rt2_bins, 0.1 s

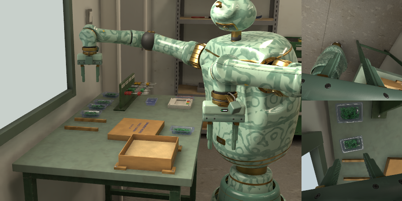R 511 -571 978, 0 -1 -100, -92 38 -1, 54. L 402 350 962, -1 0 -100, 87 -49 0, 54. Base. Camera 1015 1217 1367, -40 -88 -26, -91 41 0

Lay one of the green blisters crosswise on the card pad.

0 127 127 119 128 128 128 130 128 128 128 128 128 128 131 128 128 128
